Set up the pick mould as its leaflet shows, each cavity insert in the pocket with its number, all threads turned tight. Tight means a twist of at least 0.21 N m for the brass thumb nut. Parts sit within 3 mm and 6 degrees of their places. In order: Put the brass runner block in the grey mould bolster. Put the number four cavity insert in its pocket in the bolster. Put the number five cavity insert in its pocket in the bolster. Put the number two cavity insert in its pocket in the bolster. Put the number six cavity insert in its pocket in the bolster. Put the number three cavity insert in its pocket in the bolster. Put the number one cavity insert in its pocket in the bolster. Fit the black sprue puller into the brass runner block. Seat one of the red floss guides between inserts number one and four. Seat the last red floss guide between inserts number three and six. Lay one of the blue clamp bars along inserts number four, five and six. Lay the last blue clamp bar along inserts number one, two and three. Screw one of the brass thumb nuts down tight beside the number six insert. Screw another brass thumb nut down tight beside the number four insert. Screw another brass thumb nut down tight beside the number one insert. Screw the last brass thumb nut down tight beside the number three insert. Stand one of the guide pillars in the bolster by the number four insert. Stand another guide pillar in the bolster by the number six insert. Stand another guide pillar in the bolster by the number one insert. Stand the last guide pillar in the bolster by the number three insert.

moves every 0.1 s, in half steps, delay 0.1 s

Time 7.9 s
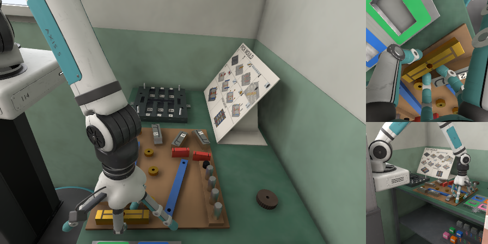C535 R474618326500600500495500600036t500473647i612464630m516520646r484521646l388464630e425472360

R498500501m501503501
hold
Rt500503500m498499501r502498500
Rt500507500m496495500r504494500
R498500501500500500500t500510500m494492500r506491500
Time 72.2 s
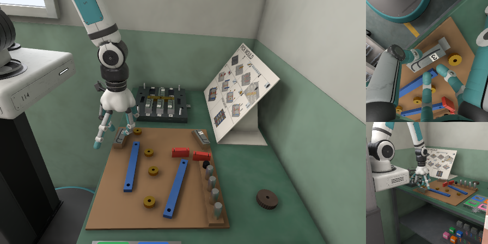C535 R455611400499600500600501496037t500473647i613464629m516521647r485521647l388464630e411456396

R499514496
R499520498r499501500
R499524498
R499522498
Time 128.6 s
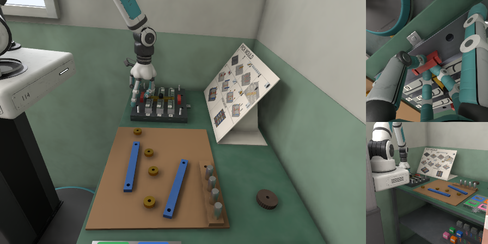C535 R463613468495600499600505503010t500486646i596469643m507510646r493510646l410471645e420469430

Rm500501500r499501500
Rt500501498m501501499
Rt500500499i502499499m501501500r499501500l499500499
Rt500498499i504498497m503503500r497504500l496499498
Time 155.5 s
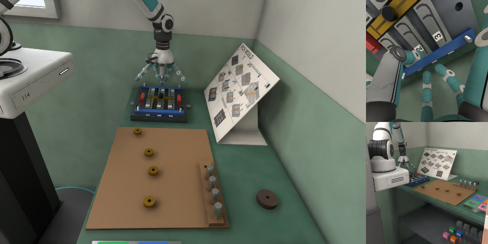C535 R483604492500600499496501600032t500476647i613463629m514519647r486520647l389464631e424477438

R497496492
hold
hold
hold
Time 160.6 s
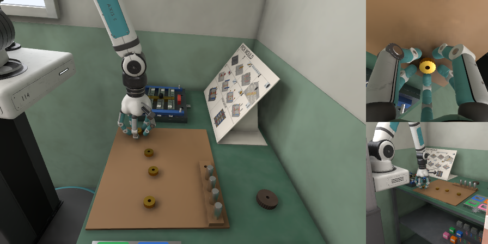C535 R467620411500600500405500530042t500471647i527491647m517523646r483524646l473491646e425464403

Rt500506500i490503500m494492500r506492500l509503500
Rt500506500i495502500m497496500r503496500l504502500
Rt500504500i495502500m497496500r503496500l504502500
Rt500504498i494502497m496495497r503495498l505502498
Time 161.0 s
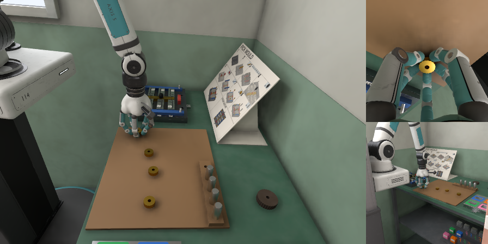C535 R467620411500600500405500530027t500479647i520493647m513518647r487518647l479493647e425464403

Rt500511494i484506491m490486491r509487492l515505492
Rt500516490i477508485m486480485r514481486l522507486
Rt500511494i483506490m490485490r511486490l517506490
Rt500508496i487505493m493488493r508489493l513505493
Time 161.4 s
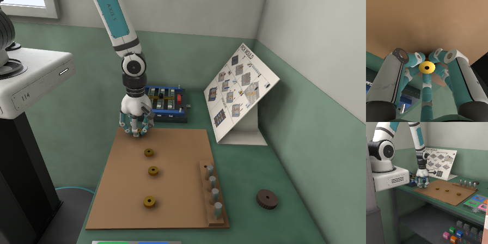C535 R467620411500600500405500530024t500481646i518494646m511517646r488517646l481493646e425464403

Rt500509495i486505492m492486492r509488492l514505492
Rt500510495i485506492r509487492l514506492
Ri485506491m491486491r509487491
R499492498l515506492
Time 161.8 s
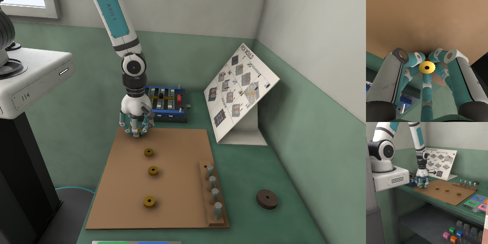C535 R467620411500600500405500530024t500481646i518493646m511517646r488517646l481493646e425464403

R497484500
R496470512500492500500
R494456529500480500500
R491446550500468500500t500511494i484507491m490485490r510486491l516507491
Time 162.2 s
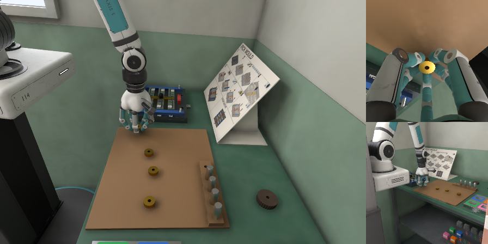C535 R467615413500600500403500526024t500481646i518493646m511517646r488517646l481493646e422462403

R488442570500458500500t500513493i481508489m489483488r511484489l518507489
R489452581500450500500t500514492i479508487m488481487r513482487l520508487
R488470584501448502500t500515491i478509486m487480486r513481486l522509486
R489488571501456502500
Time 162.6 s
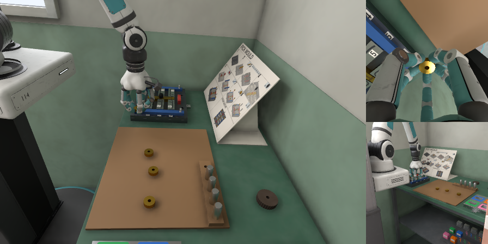C535 R465605429500600500400500493024t500481646i518493646m511516646r488517646l481494646e412458407

R492502555500466500500t500515491i478509485m487479485r514480486
R494508533500478500500t500516491i477509485m486479484r514480485l522509485
R498506514m486478484l523509485
R497502502503498500500r514479485
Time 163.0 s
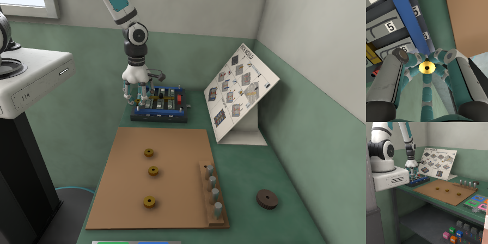C535 R463605439500600499404500471023t500481646i518494646m511516646r488517646l481494645e412459413

hold
hold
hold
R499500498
R499502498
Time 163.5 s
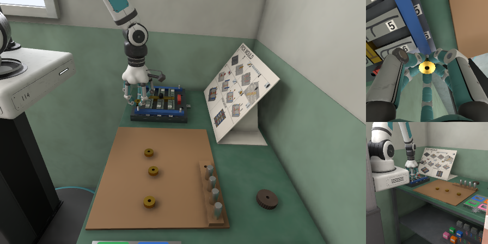C535 R463606439500600500404500471023t500481646i518493646m511516646r488517646l481494645e412459413

R499502498
R499502498
R499504498i477510485l522510485
R497506500
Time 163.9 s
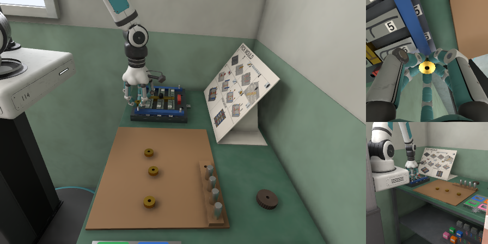C535 R463607440500600500404500471023t500481646i518494646m511516646r488517646l481494645e413459413

R497508500
R499508498
R499508498
R498506497
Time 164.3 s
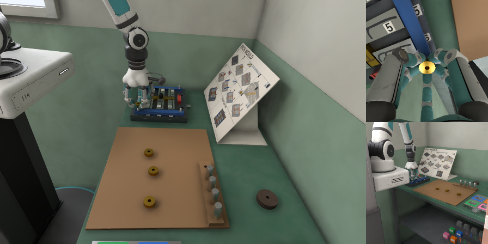C535 R463609440500600500404500471023t500481646i518494646m511516646r488517646l481494645e415460414

R498506497
R499506498
R499506498
hold
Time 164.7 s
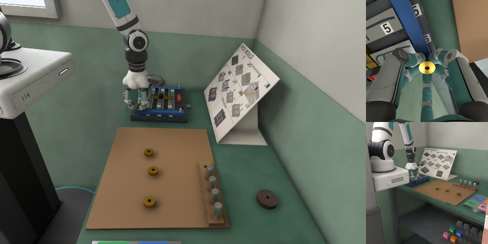C535 R463611440500600500404500471024t500481646i518494646m511517646r488517646l481494646e416461415

R499498498
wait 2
R499498498500510500500t500513493i481510488m488480487r512482488l519509488
R499498498500524500500t500511494i483509489m490482489r511484489l517509490
R499498498500546500500t500510495i485509491m491484490r510485491l515508491
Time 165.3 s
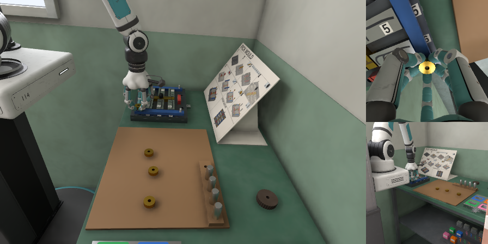C535 R463611440500600500404500473024t500481646i518494646m511517646r488517646l481494646e416461415

R499500498499568498500t500509495i486509491m491485490r509486491
R499500498499586498500t500509496i487508492m491486491r508486492l514506492
R499500498502598499500t500508496m492486492r507486492l513506493
R499500498502606499500m492487492r507487492
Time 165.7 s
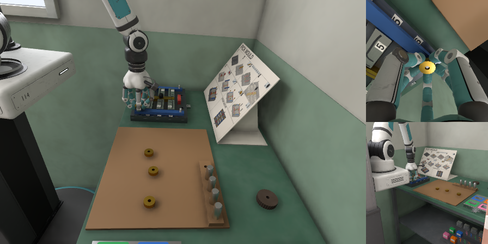C535 R463611440500600500402500520024t500481646i519494646m512517646r489517646l481495646e416461415

R499500498500608500500t500507496i488507493r507487493l512506493
R499500498500608500500r506488493
R499500498500608500500m492488493l511505494
R499500498500608500500r506487493l512505494
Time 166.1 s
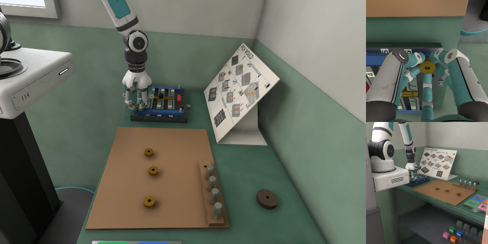C535 R463611439500600500446500584025t500481646i519494646m512517646r488517646l481495646e416461415

R500500500500606500500t500508496i486508492m491486491r507486492l513506493
R500500500500606500500m490486491
R502500499502608499500t500509496
R502500499502608499500
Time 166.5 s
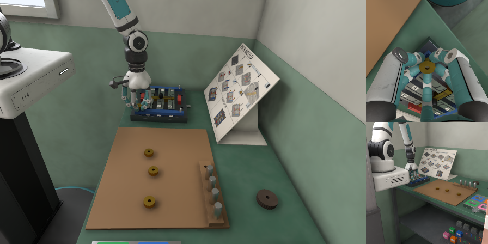C535 R463611440500600500523500597024t500481646i519494646m512516646r488517646l481494646e416461415

R502500499500608500500
R502500499500608500500
R502500499500608500500m491487492r507487493
R500500497500608500500
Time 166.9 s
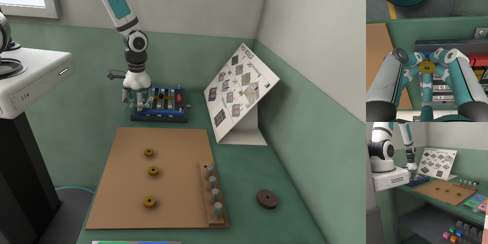C535 R463611440500600500587500550024t500480646i519494646m512516646r488517646l481494646e416461415

R500500497500606500500t500508496i487507493m491488493r507488493l512506493
R500500497500606497500
R500500497499608498500
R500500497500608500500r506489494
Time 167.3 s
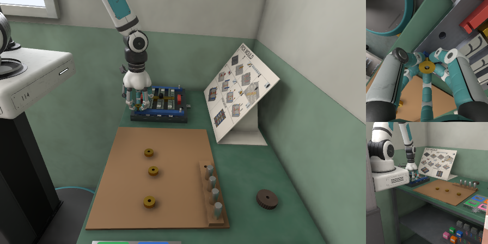C535 R463611440500600500596500473024t500480646i519494647m512516646r488517646l481494646e416461415

R500500497500608500500i488507493m492489493
R500500497502608499500
R500500497502608499500
R500500497500608500500
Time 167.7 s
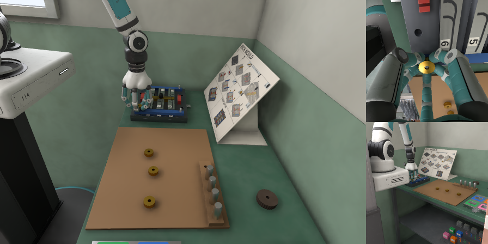C535 R463611440500600500546500411024t500480646i519494646m511516646r488517646l481494646e416461415

R500500497500606500500
R500500497500606500500
R500500497500608500500
R500500497500596500500
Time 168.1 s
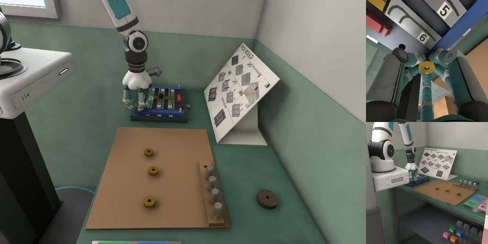C535 R463611440500600500469500405024t500480646i519494646m511516646r488517646l480494646e416461415

R499500498500578500500
R499500498500552500500
R499500498499522498500i488506493m492488492r508488493
hold
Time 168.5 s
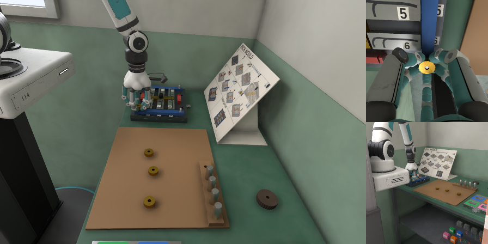C535 R463611440500600500421500438024t500481646i519494646m511517646r488517646l481494646e416461415

R499500498500500500500
hold
hold
Rt500504498i494503497m496494497r504494497l506503497
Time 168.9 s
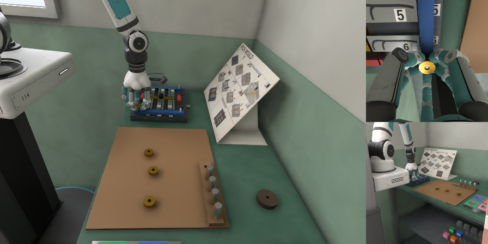C535 R463611440500600500420500440025t500481646i519494646m511517646r488517646l481494646e416461415

R499500498500498500500t500499500i500500501m500500501r500499500l501500500
R498500497500494500500i501500500m500501500r500501500l499500500
R498500497500490500500t500499500
R499500498500474500500i501500499m501500499r500501499l499500499
R499500498500452500500t500498500i502500500m501501500r499501500l499500500
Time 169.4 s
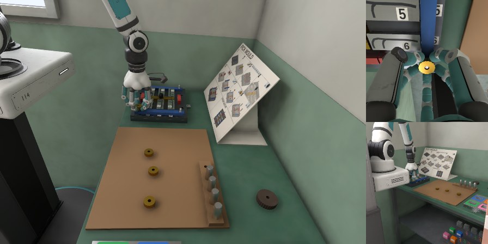C535 R463611440500600500424500435028t500479646i520494646m512519646r487518646l479493646e416461415

R499500498502428499500t500496500i504499500m503503500r498503500l496500500
R499498498502408499500i503499500
R498498497500398500500m502502500l498500500
R498498497500396500500t500499500i502499500l499499500
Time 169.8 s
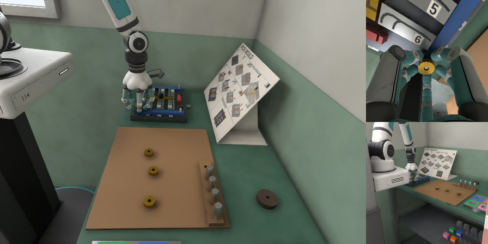C535 R463611440500600500472500404035t500475646i523493646m514521646r485521646l476493646e417461415

R499498498500394500500t500499500m501500500
R499498498500394500500
R497498500500394500500t500499500
R497498500500396500500
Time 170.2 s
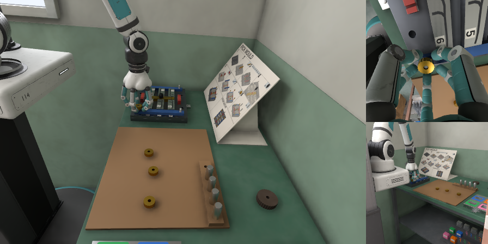C535 R463611439500600500549500413036t500474646i525492646m515521646r485521646l475492646e417461415

R499498498500396500500
R499498498500394500500
R499498498500394500500
R499498498500396500500
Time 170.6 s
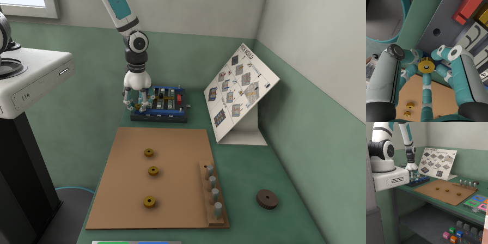C535 R463611440500600500596500474037t500474646i525492646m515521646r485521646l475492646e417461415

R498498497500396500500
R498498497500394500500
R497498500500394500500
R497498500500396500500
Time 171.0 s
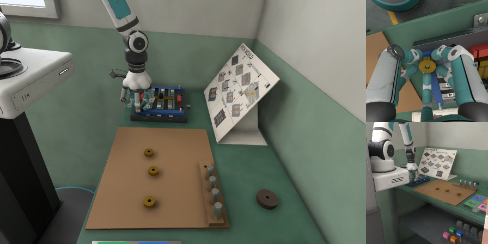C535 R463611439500600500587500550037t500474646i525492646m515521646r485521646l475492646e416461415

R499498498500396500500
R499498498500394500500
R499500498500394500500
R497500500500396500500
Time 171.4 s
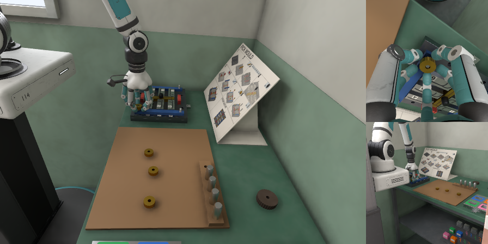C535 R463611440500600500525500597037t500474646i525492646m515521646r485521646l475492646e416461415

R496498498500396500500
R498498497500394500500
R499498498500394500500
R499498498500396500500
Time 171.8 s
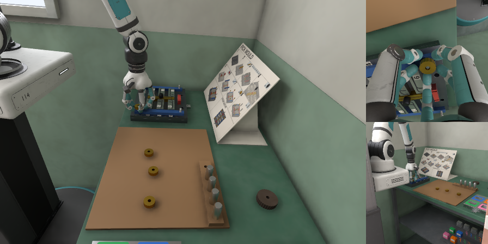C535 R463611439500600500449500586037t500474646i525492646m515521646r485521646l475492646e417461415

R499498498500396500500
R499498498500394500500
R497498500500394500500
R497498500502402499500
